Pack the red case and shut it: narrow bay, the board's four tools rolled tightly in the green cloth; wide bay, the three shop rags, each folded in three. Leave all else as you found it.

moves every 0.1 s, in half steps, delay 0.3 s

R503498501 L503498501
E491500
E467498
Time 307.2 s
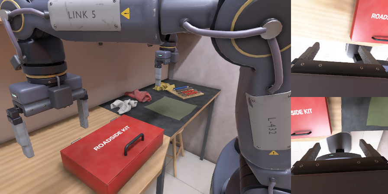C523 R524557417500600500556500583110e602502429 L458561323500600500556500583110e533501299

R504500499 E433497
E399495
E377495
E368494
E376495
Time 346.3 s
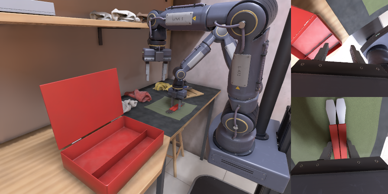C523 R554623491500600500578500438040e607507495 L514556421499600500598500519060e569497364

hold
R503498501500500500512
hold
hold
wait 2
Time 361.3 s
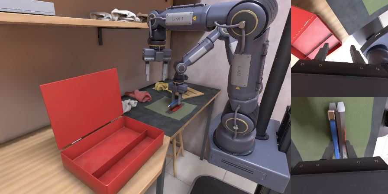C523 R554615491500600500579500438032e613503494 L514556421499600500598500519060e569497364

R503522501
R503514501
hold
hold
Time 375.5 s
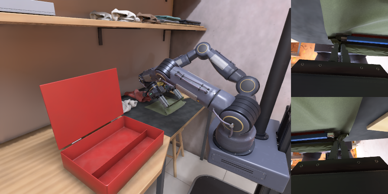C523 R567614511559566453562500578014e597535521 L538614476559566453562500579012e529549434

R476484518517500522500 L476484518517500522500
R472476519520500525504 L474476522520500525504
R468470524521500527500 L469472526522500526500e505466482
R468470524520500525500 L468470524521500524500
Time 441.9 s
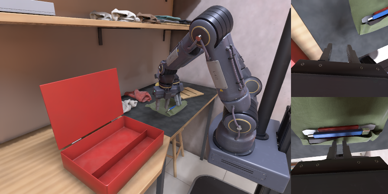C523 R559615487526594478566500575015e605512503 L526603448494599516594500535040e548504375

R500498500500500500497
hold
R502498499500500500497
hold
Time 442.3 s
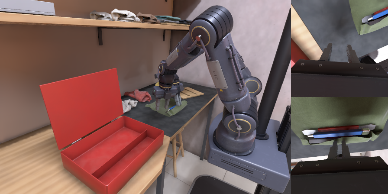C523 R559616487526594478566500575006e605512503 L526603448494599516594500535040e548504375

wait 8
R503500501500500500516
R503498501
hold
hold
hold
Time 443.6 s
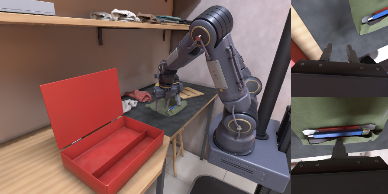C523 R559615487526594478566500575000e605512503 L526603448494599516594500535040e548504375

hold
hold
hold
R502498499500500500515
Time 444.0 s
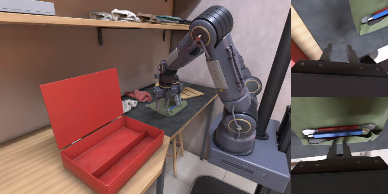C523 R559615487526594478566500575016e605512503 L526603448494599516594500535040e548504375

hold
hold
R500498500
hold
R502502499
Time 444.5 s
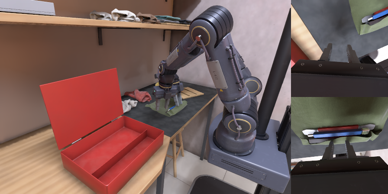C523 R559615487526594478566500575031e605512503 L526603448494599516594500535040e548504375

R503506498
R504506499
R503504501
hold
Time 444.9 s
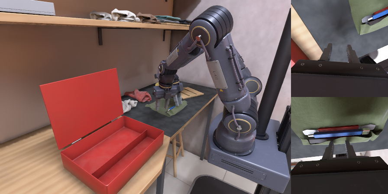C523 R558615487526594478566500575031e605512503 L526603448494599516594500535040e548504375

hold
hold
hold
hold
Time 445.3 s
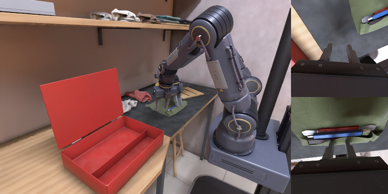C523 R559616487526594478566500575031e605512503 L526603448494599516594500535040e548504375

R503502498500500500496
hold
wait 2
R502502499500500500497
hold
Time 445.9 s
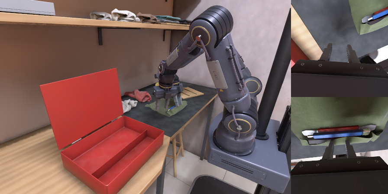C523 R559616487526594478566500575031e605512503 L526603448494599516594500535040e548504375

R504502499500500500496
hold
hold
R502502499
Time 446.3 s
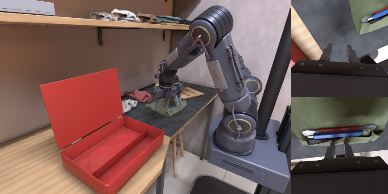C523 R559616487526594478566500575020e605512503 L526603448494599516594500535040e548504375

hold
hold
hold
hold
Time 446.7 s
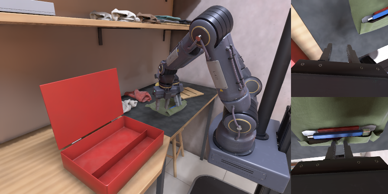C523 R558616487526594478566500575020e605512503 L526603448494599516594500535040e548504375

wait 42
R503502498500500500496
hold
hold
hold
R504502499500500500497
hold
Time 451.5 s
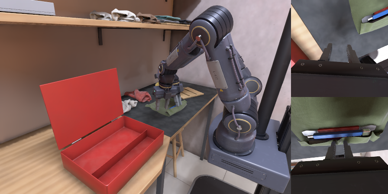C523 R559616487526594478566500575020e605512503 L526603448494599516594500535040e548504375

hold
R503502498499500498496
hold
R503502498500500500497
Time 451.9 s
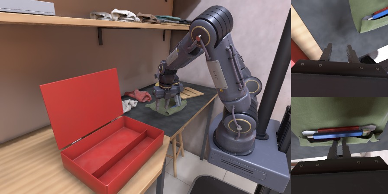C523 R559616487525594478566500575013e605512503 L526603448494599516594500535040e548504375

hold
hold
hold
hold
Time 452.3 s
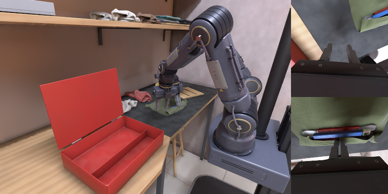C523 R559616487526594478566500575006e605512503 L526603448494599516594500535040e548504375

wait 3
R501496502
R498490504
R494488506
R492488506
R492492506
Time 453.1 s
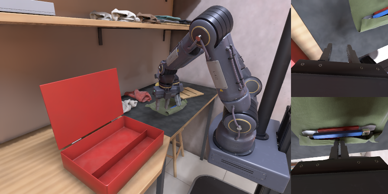C523 R559616487526594478566500575006e605512503 L526603448494599516594500535040e548504375

R489496509
R488498511
R488500511
R488500511
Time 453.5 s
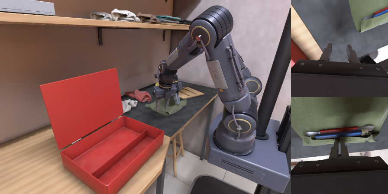C523 R557614489526594478566500575006e605512503 L526603448494599516594500535040e548504375

R489500512500498500500
R487498513
R486498512
R488500511
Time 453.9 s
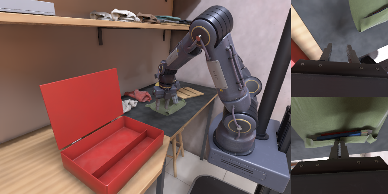C523 R554614491526594478566500575006e603514504 L526603448494599516594500535040e548504375

R489500509
R488498511
R488498511
hold
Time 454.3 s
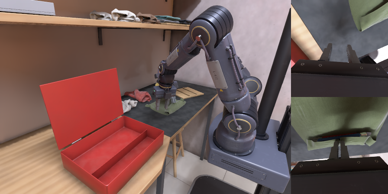C523 R551614494526594478565500576006e601516504 L526603448494599516594500535040e548504375

R499500503
hold
hold
R502498499500498500500
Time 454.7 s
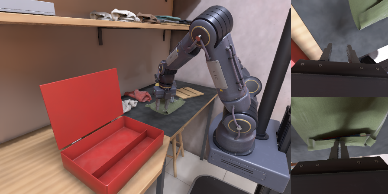C523 R549614496526594478565500576006e600517505 L526603448494599516594500535040e548504375

hold
hold
hold
hold
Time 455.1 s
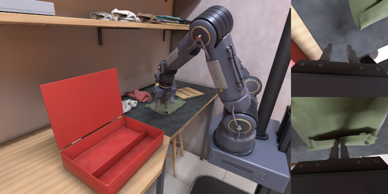C523 R549614496526594478565500576006e600517505 L526603448494599516594500535040e548504375

hold
hold
hold
hold
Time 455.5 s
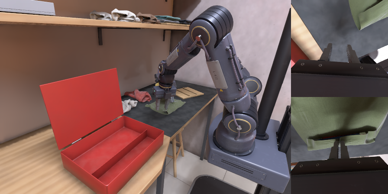C523 R549614496526594478565500576006e600517505 L526603448494599516594500535040e548504375

hold
hold
R497500502498500497500
R494500506496500493500
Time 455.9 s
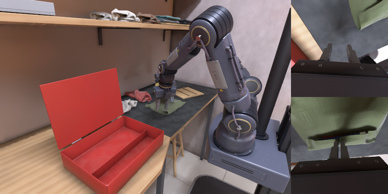C523 R549614496526594478565500576006e600517505 L526603448494599516594500535040e548504375

R493500507493498493500
R493498507494498494500
R493498507493498493500
R494500506493500490500
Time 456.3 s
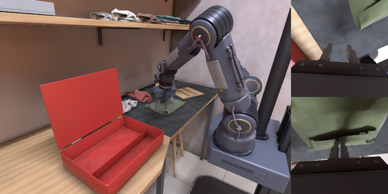C523 R547614497529593476564500576006e598519505 L526603448494599516594500535040e548504375

R498504504489500488500
R498506501486500483500
R498506501485500481500
R501506502484500480500
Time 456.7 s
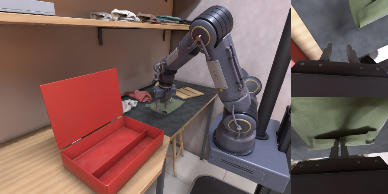C523 R546614498535589471564500577006e594523507 L526603448494599516594500535040e548504375

R501506502484500480500
R500506500484500480510
R502504499489500488500
hold
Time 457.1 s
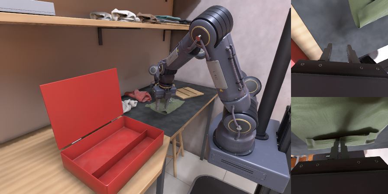C523 R545616498547580462564500577006e588532509 L526603448494599516594500535040e548504375

hold
R500498500500500500500
hold
R500500500500500500510
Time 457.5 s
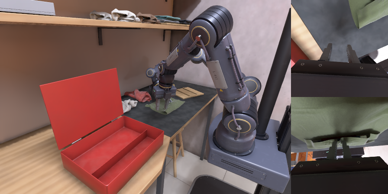C523 R545617498553573457564500577016e584540510 L526603448494599516594500535040e548504375

R498498504
R491496508501500502504
R484482516509500511500
R479468519516500520500
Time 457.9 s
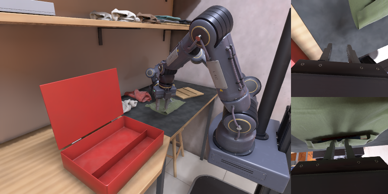C523 R545617499553573457564500577026e584540510 L526603448494599516594500535040e548504374

R479460519518500524500
R482464517516500520500
R483464514515500519500
R485466513514500517503
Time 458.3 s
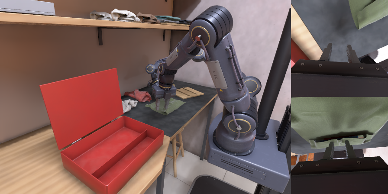C523 R541612502545581462564500577030e585537509 L526603448494599516594500535040e548504375

R491478508511500512500
hold
hold
R502498499500500500503
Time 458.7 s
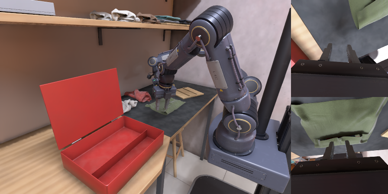C523 R537605505534589471564500577030e590529507 L526603448494599516594500535040e548504375

hold
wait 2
L502506506505512497504e482512495
L502514513510526493508
L500518517513532491500
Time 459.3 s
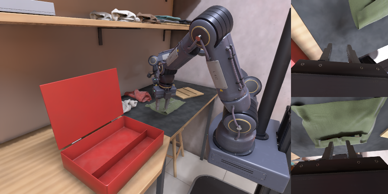C523 R537605505534590472564500577033e590527506 L526603448494599516594500535040e548504375

L500516517513534491510
L501516516514534493500
L501518516516532494505
L501516516517530493500
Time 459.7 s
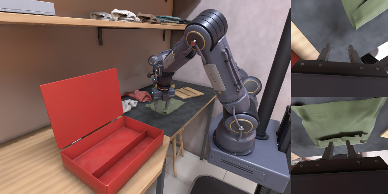C523 R537605505534590472564500577033e590527506 L526606450501598522598495521048e544507373

L501516516517532493504
L501516516518532495500
L501516516518530495505
L501516516519530497500
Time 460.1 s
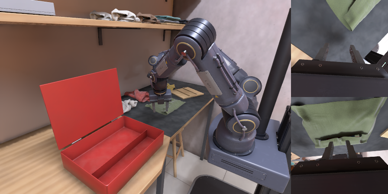C523 R537605505534590472564500577033e590527506 L526610454512594531599488497058e536513371

L501516516521530498504
L501516516521530498500
L501516516522530497505
L501516516523528499500
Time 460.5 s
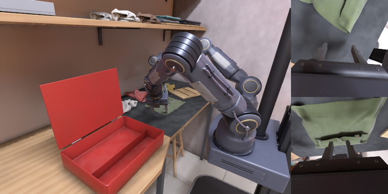C523 R537605505534590472564500577033e590527506 L525613457524589539595487473067e528522368

L501516516523526499504
L501514516523526499500
L500514514522524500500
L501508509516516502500
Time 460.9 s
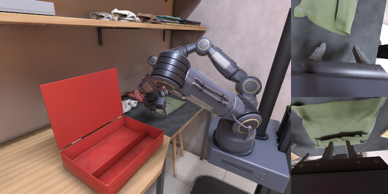C523 R537605505534590472564500577033e590527506 L525617460534582547587492451076e520534364

hold
hold
hold
R508502497507512500500e507494503
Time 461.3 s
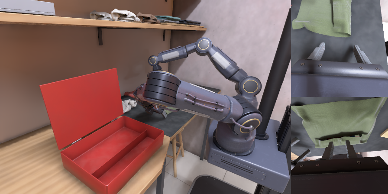C523 R537605505534590472564500577033e590527506 L525620463543574552577500437080e515546362

R512504492513526498504
R515502490518534498500
R513502491519534499506
R513504491517534500500
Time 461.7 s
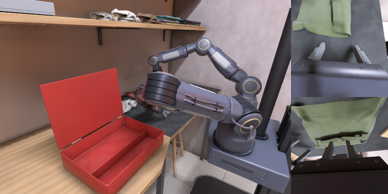C523 R537605505533590473566498575033e591527506 L525620463542574552577500437080e515546362

R514504488517534500500
R513502491516534502500
R513502491516534502505
R513504491516534502500
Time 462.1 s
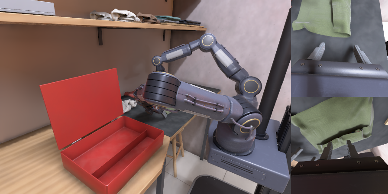C523 R540607503528593477582489556039e595521504 L525620463542574552577500437080e515546362

R514504488516534502500
R513502491514534503500
R513502491512534504505
R513502491512536504500
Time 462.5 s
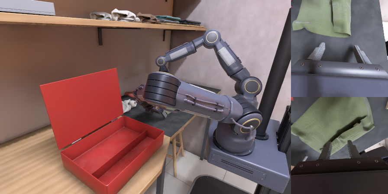C523 R542607501522596482593485533044e599515500 L525620463542574552577500437080e515546362

R513502491511534502500
R515504490512534504500
R515504490512536504504
R513502491511536505500
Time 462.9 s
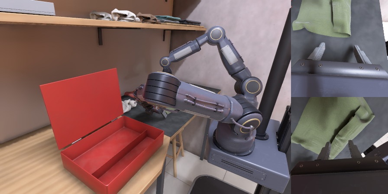C523 R544608499517598486598485510049e602511496 L525620463542574552577500437080e515546362

R512502489511536505500
R513502491511534505500
R515502490509534506505
R513502491507534507500
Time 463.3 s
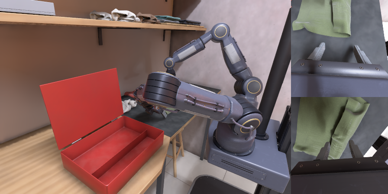C523 R547609497510599491597488480053e605507492 L525620463542574552577500437080e515546362

R513504491507534507500
R512506492506530506500
R510506493505524504500
R507510496505518504500
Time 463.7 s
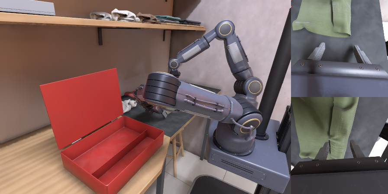C523 R549610495505600495591493458058e608504487 L525620463542574552577500437080e515546362

R505514497502512503503
R504516499
R504516499
R503518501
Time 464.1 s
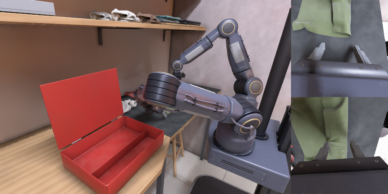C523 R551612493501600500579499439058e610502484 L525620463542574552577500437080e515546362

R502518499500500500503
R503518501
R502516499
R502516499
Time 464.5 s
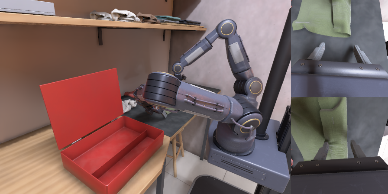C523 R551616493500600500578500437061e608503484 L525620463542574552577500437080e515546362

R504518499
hold
R503504501
hold
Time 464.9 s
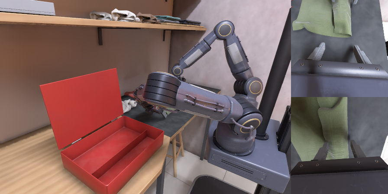C523 R551619493500600500578500437061e605504484 L525620463542574552577500437080e515546362

hold
hold
hold
hold
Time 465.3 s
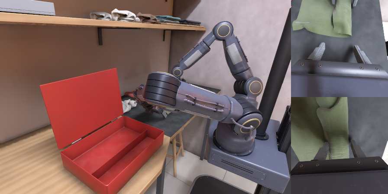C523 R551621493500600500578500437061e604505484 L525620463542574552577500437080e515546362

hold
hold
hold
hold
hold
